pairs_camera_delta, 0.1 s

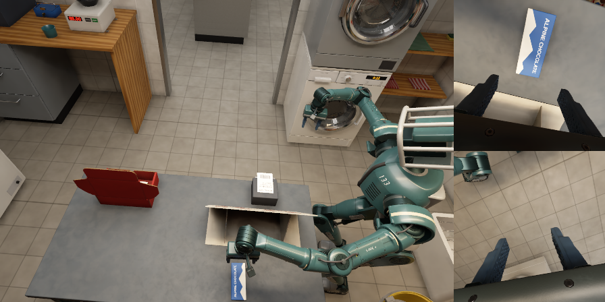R 446 -133 1486, -5 64 76, -97 -21 12, 60. L 54 410 1042, -4 64 77, -100 -4 -2, 84. Base. Camera 1194, 4 -64 -76

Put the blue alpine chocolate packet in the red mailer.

R: position x=+0 y=+0 z=+0 | L: position x=-1 y=+4 z=+1 rotation rx=-0.3 ry=-0.2 rz=+0.2 | base forward=+0 left=+0 turn_left=+0.0
